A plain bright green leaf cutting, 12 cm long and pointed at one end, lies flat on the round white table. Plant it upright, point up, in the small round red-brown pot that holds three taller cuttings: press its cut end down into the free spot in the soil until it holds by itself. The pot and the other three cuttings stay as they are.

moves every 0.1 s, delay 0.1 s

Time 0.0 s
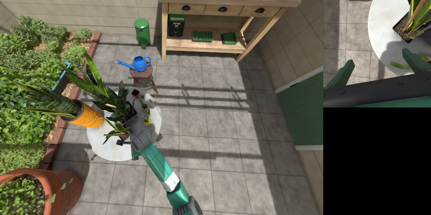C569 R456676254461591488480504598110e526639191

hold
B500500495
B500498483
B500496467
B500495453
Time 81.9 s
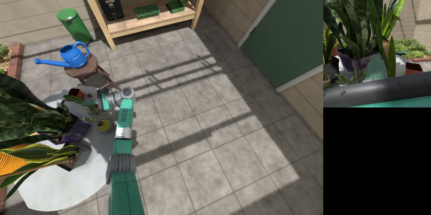C569 R399628306403492475477479595000e460621235

hold
R500501500
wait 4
R500501500
hold
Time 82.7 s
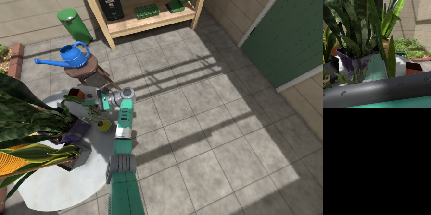C569 R399629306403492475477479595000e460621235

hold
hold
hold
R500501500
hold
R500500500
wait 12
R500499500
hold
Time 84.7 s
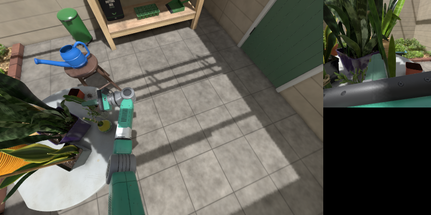C569 R399629306403492475477479595000e460621235

hold
hold
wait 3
R500499500
hold
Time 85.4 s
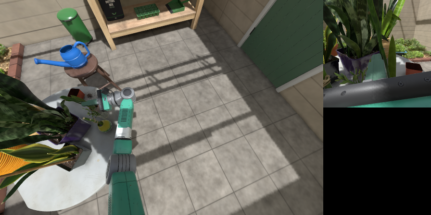C569 R399629306403492475477478595000e460621235

hold
hold
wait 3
R500499500
hold
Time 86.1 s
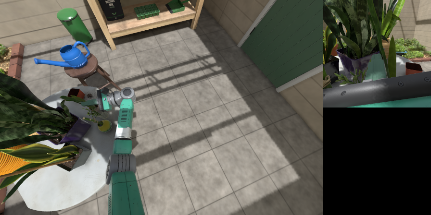C569 R399628306403492475477479595000e460621235

hold
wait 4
R500499500
hold
R500499500
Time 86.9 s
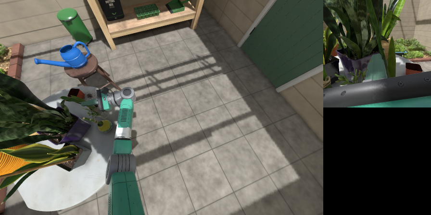C569 R399628306403492475477478595000e460621235

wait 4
R501499500
R503499500
R506498501
R509498503
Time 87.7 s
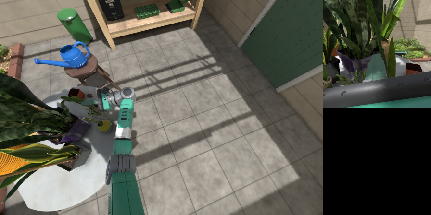C569 R399627306403492475477479595000e460621235

R514497504
R518496505
R520496505
R519495505
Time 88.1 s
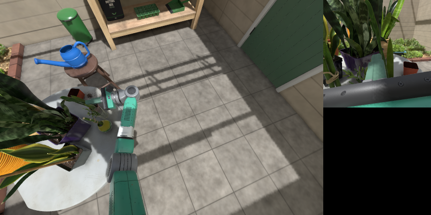C569 R406626308403492475478479595000e461621236

R512497503
hold
R500500500
hold
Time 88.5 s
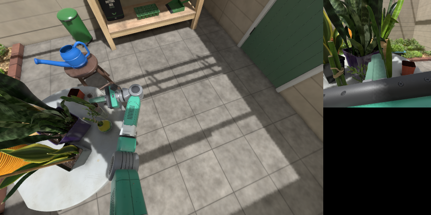C569 R410625309403492475477479595000e463621237

hold
R500498500
R500494500e502496499
R500487500e502488499
R500481500e501481499
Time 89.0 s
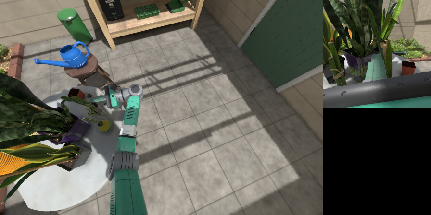C569 R410624309403492475477479595000e463621237

R499476500e499479499
R499474500e499479499
R500476500e499479499
R501480500e500479500
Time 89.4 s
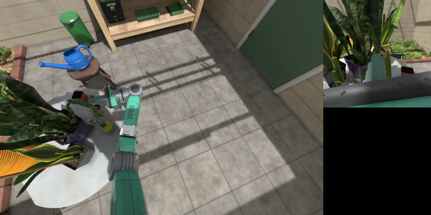C569 R410623309403492475478478595000e463621237

R500480500e500479500
R500479500e500479500
R500478500e500479499
R500479500e500479499
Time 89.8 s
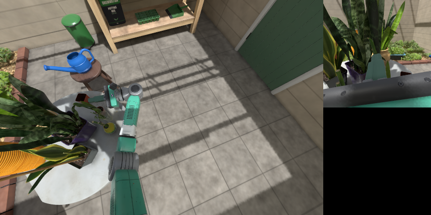C569 R410623309403492475477478595000e463621237

R500480500e500479500
R500480500e500479500
R500480500e500479500
R500480500e500480500
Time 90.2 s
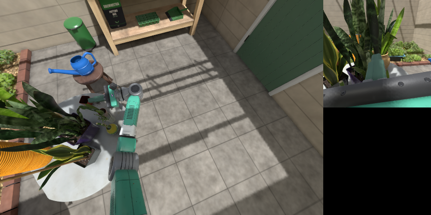C569 R410623309403492475477478595000e463621237

R500481500e500480500
R500484500e501481500
R500489500e502484500
Re502492500
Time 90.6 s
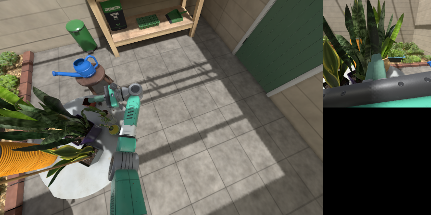C569 R410623309403492475477479595000e463620237

hold
hold
hold
R500499499498503497500
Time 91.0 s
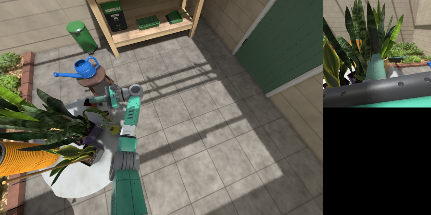C569 R410625309403492475477479595000e463621237

R499500497496507494510
R499501494494510491506
R499501494493512489505
R499501494493513488500
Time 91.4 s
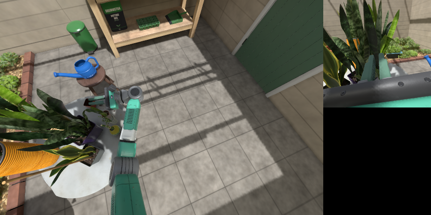C569 R409625308401499484484485598006e462625231

R500501494493513488505
R500501494493513488500
R500501494493512488500
R500501494493512488500e509511480
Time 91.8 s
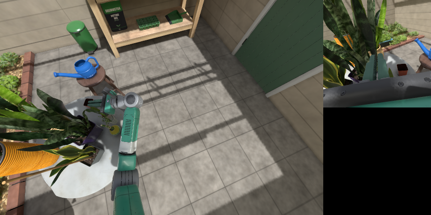C569 R409625306401514500499496600005e463631219

R500500494493513488504
R501501493493513489500
R501500493493513489500
R501501493493512488500
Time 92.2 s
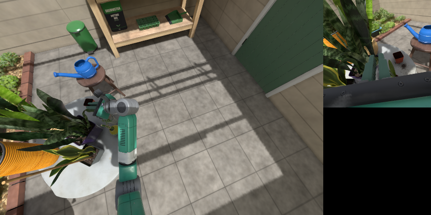C569 R409626303407532515518505598008e466635211

R501501493493512487500
R501501493493513487500
R502500492494513488503
R502500492494513488500e488496492
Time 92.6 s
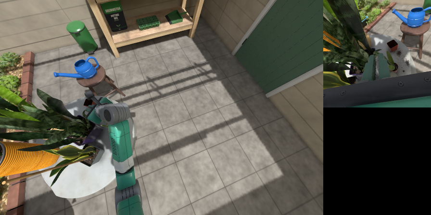C569 R410626300420552529539510591008e466636207

R502501492493512488500e480493491
R498503492493513488500e475490491
R494506491493513488500e473489489
R485511488493513487500e470487484
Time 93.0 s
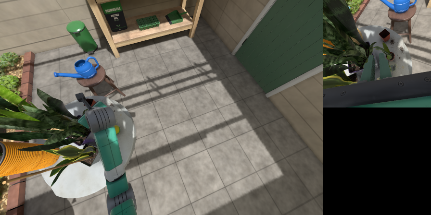C569 R411627297434566536555510583011e459634203

R476516487493512488500e468484481
R475518491494509490500e470483482
R481516497496506493500e476484488
R488512503e483488493
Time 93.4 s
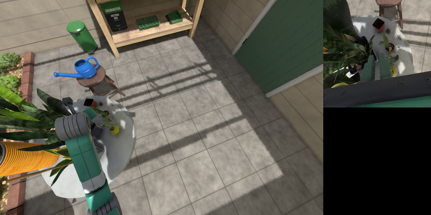C569 R403633292454580539572507569011e447628196

R491509505e489492497
R496505504e494496499
Re498499500
hold
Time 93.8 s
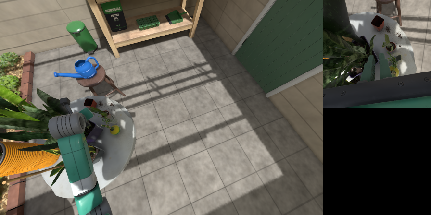C569 R399637293458582538573506568011e442624194

R500500500
hold
R501500501500502499505
R502500502501505499500e496496495
R502500503501508499506e492493490
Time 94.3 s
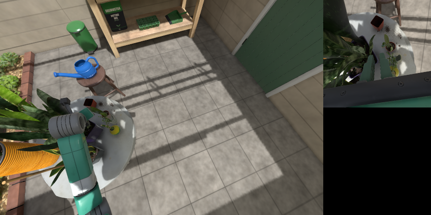C569 R399637294458582539574506567016e442624194

R503500502501510498500e488491487
R504500503502511498505e486489486
R504500502502511498500e485487485
R504500502501511498504e487487487
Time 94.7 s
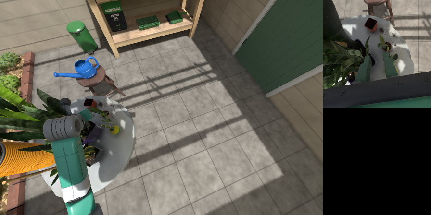C569 R400637295466582546583503556027e437621189

R503500501501509498500e489489490
R502500501501507498500
R502500501501505499500e493492493
R500500504e490488496
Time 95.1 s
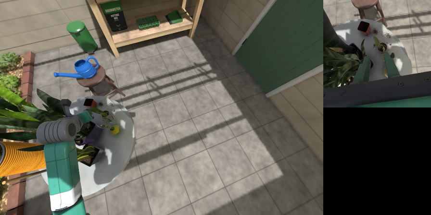C569 R402637295473582550589501546031e433616185

R497501509500501500500e488487502
R496502513
R496502514
R496502512
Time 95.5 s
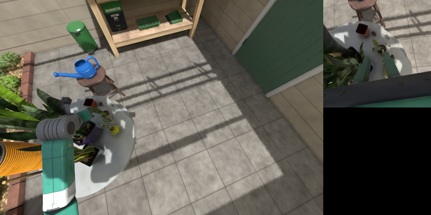C569 R401637299475582551590500543031e428612186

R497501509
R500501506
R502501503
R503501502
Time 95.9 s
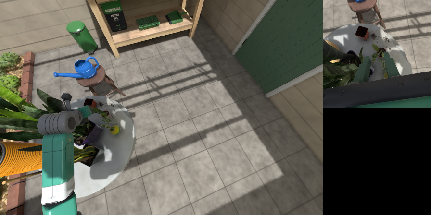C569 R400638303475582552590500543031e427610189

R503501502
R503501502
R503501501
R502502501
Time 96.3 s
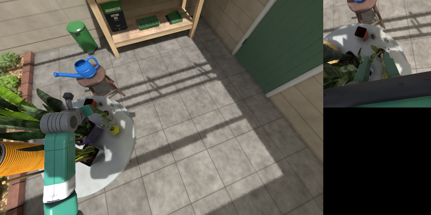C569 R401639304475582552590500543031e427610190

R501503501
R501504501
R500505501
R499506501
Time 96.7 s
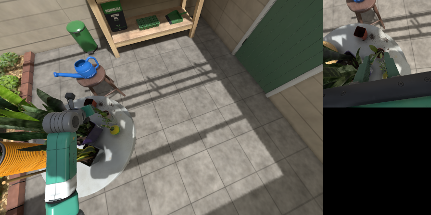C569 R402639304475582552590500543031e428611190

R499505501
R500504501
R500503500
R500502500
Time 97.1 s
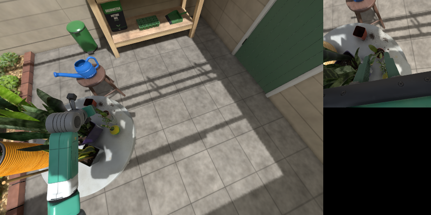C569 R402642305475582552590500543031e428611190

hold
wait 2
R500501500
R500501501
R500500500
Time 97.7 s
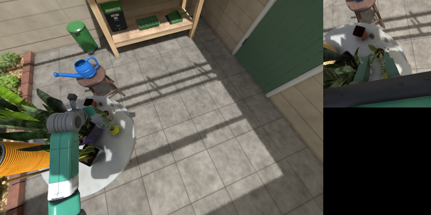C569 R402642305475582552590500543031e428612190

hold
hold
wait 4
R501501501
R501501502
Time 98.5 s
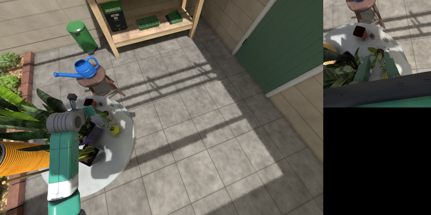C569 R402642305475582552590500543031e428612190

hold
R500501502
R500501502500500499500
R500501503
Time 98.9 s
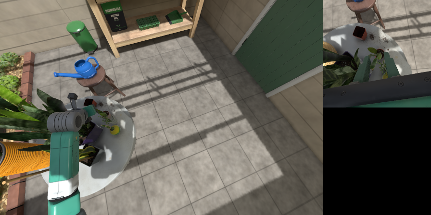C569 R402642305475582552590500543031e428611191

R500501503
R501501503
hold
R501501502
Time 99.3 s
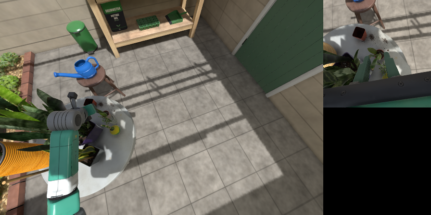C569 R402642306476582552590500543031e428611192

R501501502
R501501502
R500501502
hold
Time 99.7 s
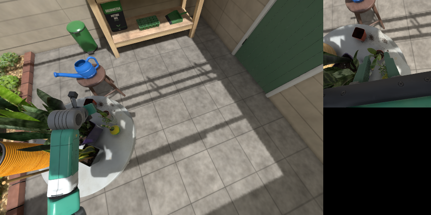C569 R402642307476582552590500543031e428611192

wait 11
R500500500
hold
hold
hold
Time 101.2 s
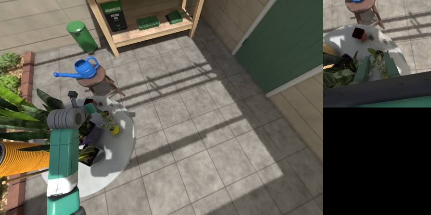C569 R402642307476582552590500543031e427610193

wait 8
R500500501
hold
hold
hold
hold
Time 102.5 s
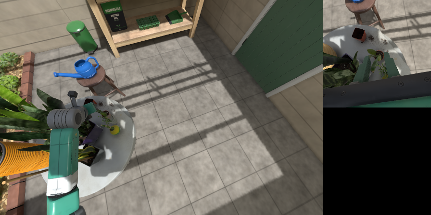C569 R402642308476582552590500543031e427610193

R500500500
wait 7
R500499501
hold
hold
R500500501
hold
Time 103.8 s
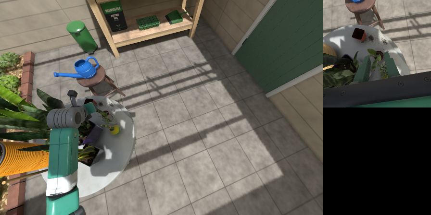C569 R402641308476582552590500543031e427610193

R500499501
hold
hold
hold
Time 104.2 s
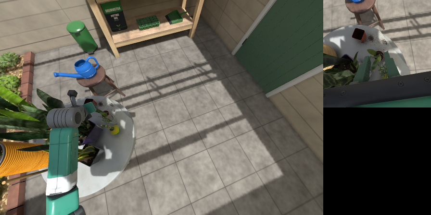C569 R402641308476582552590500543031e427610194

R500500501
hold
R500500502
hold
R500500502
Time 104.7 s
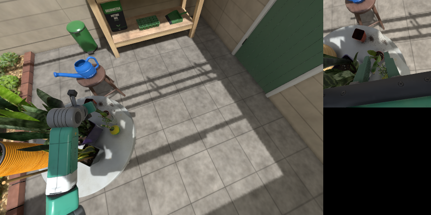C569 R402641309476582552590500543031e427609194

hold
R500500502
hold
hold
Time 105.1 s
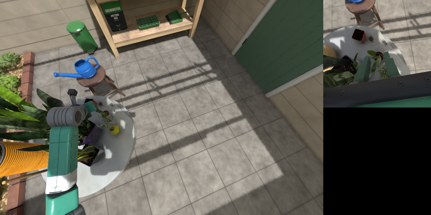C569 R402641309476582552590500543031e427609195

hold
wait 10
R500499500
hold
hold
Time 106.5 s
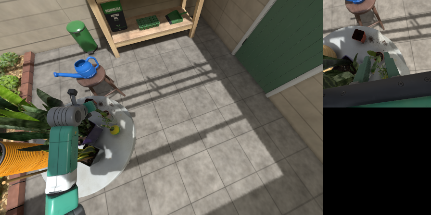C569 R402641310476582552590500543031e426609195

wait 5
R500499500
hold
hold
hold
R500499500
hold
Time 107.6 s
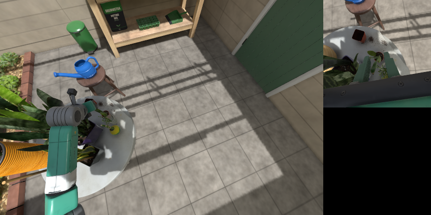C569 R402640310476582552590500543031e426609195

hold
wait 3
R500497499
R500493498
R500489496
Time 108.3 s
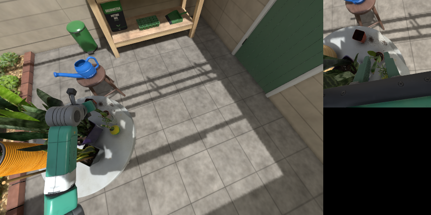C569 R402639309476582552590500543031e426609195

R501487495
R501486495e499499497
R501487495501500501500
R503490495502498501500
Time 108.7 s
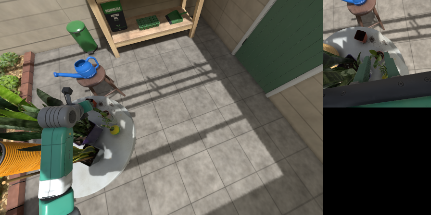C569 R402635308476582552590500543031e425607194

R504494494502496501500
R505497494502495501500
R506499495503494502500
R506499495504494502500
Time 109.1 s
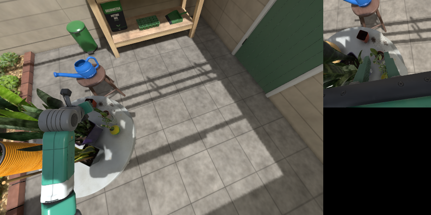C569 R403631305472580553588500547031e426609191

R506499495504494502500
R505500495503494502500
R506501496503493502500
R507503497503494503500
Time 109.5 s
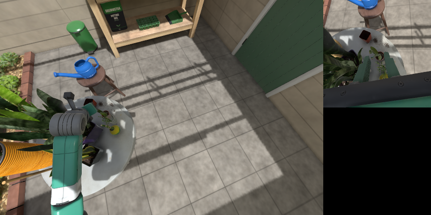C569 R406631303464576554583500556031e430613189

R507503497503494503500
R506503497503494503500
R505505497503494502500
R503506499
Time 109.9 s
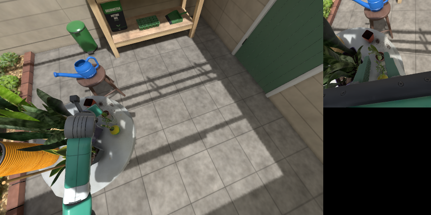C569 R409632302457572554578500562031e433617188

R501508500501499501500e508507499
R499507501
R501506501
hold
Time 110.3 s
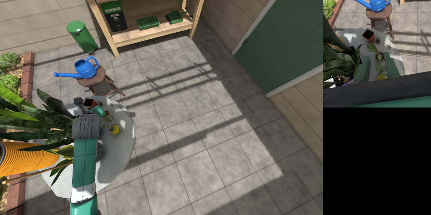C569 R409636301454570554576500564031e437620187

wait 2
R499500501
R497501502
R497501502
R497500502
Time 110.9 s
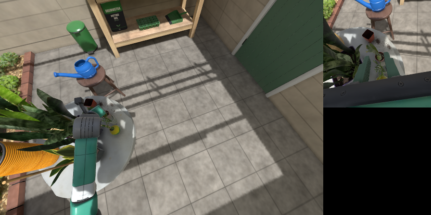C569 R409636302454570554576500564031e437620187

R498499502
R498499502
R498499502
R498499502
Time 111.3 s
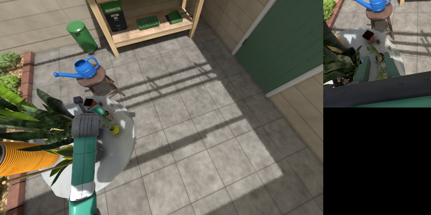C569 R408636303454570554576500564031e436620188

R498499502
R498499502
R498498502
R498498503
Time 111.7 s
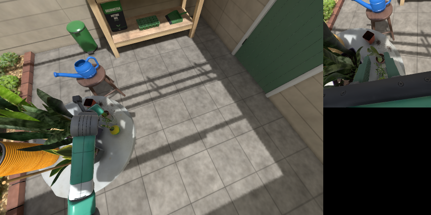C569 R407636304454570554576500564031e435619189

R498499502
R498499502
R498499502
R498498502
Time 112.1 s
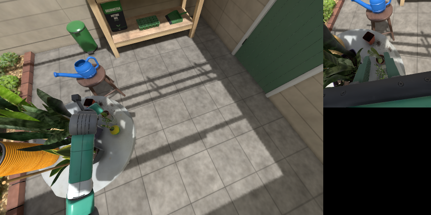C569 R406635305454571554576500564031e434618190

R498498502
R498499502
R498499503
R498499503
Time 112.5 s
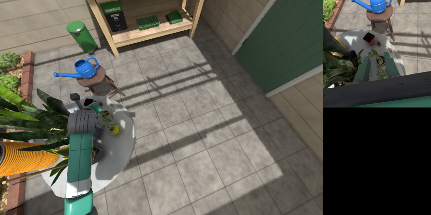C569 R405634306454570554576500564031e434617191

R498499502
R498499502
R498499502
R498499502
